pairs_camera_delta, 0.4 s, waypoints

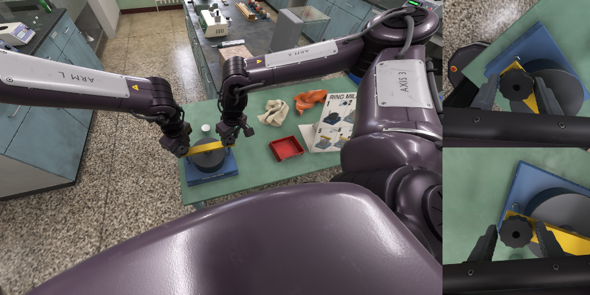R 36 -33 612, 0 51 86, -77 55 -33, 54. L -154 9 588, 0 51 86, 50 -74 44, 49. Base. Head -20 59. Camera 696, 0 -51 -86

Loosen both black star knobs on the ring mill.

R: position x=+0 y=+1 z=+0 rotation rx=-0.1 ry=+5.4 rz=+9.1 grip=-19 | L: position x=+1 y=+0 z=+0 rotation rx=-0.1 ry=+5.5 rz=+8.8 grip=-17 | base forward=+0 left=+0 turn_left=+0.0
